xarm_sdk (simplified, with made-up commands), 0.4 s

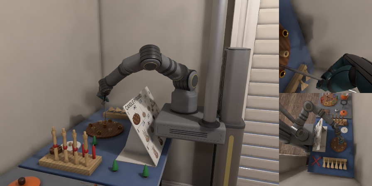R 523 -63 184, -17 -70 -70, 95 -30 8, 0, tips 12 33 105, 15 41 105, 5 37 57. Base. Camera -5 1032 537, 27 -93 -25, -96 -28 0
arm.set_servo_cartesian([523.2, -63.4, 183.8, 173.7, 45.6, 67.8])
arm.set_gripper_position(0)
arm.move_thumb(12.3, 32.9, 105.5)
arm.move_index(14.7, 40.9, 104.8)
arm.move_middle(5.4, 37.2, 56.9)
base.move(0.0, 0.0, 0.0)

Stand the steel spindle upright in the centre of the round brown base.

arm.set_servo_cartesian([525.8, -44.9, 183.4, 170.9, 52.6, 65.7])
arm.move_thumb(14.4, 42.0, 102.5)
arm.move_index(15.4, 35.1, 102.0)
arm.move_middle(5.4, 37.1, 56.5)
base.move(0.1, -0.1, 0.0)
